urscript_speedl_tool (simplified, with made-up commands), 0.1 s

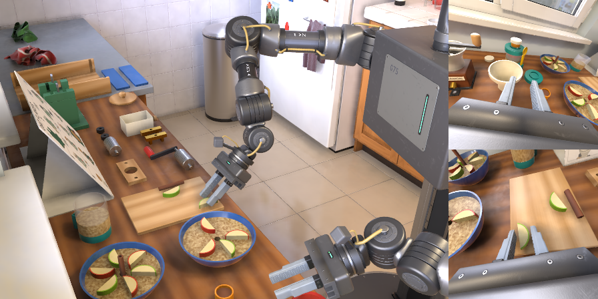R -52 783 1063, -65 67 -36, -49 0 87, 31. L 93 674 641, -93 34 -16, -17 0 99, 31. Camera 816, -1 51 86, 100 1 0

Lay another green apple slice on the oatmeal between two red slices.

right: speedl(in_tool([-0.002, -0.002, 0.008, 0.00, 0.00, 0.00]), a=5)
right: rq_move(184)
left: speedl(in_tool([0.000, 0.000, 0.000, 0.00, 0.00, 0.00]), a=5)
left: rq_move(184)
